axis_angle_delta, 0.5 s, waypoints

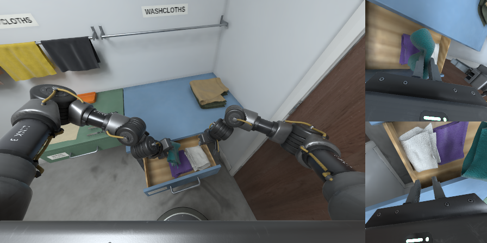R 509 -117 852, 23 24 -94, -30 94 17, 29. L 450 68 892, 42 -35 -84, 27 -83 48, 13. Base. Head 0 50. Camera 127 0 1503, 64 0 -77, 0 -100 0

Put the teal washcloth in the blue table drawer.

right position: 0.0 0.0 0.0
left position: -0.3 -0.4 -6.7; rotation: -0.40 0.83 -0.38 1.4; gripper: 0.7
base: 0.0 0.0 0.0
head: 0.1 0.0
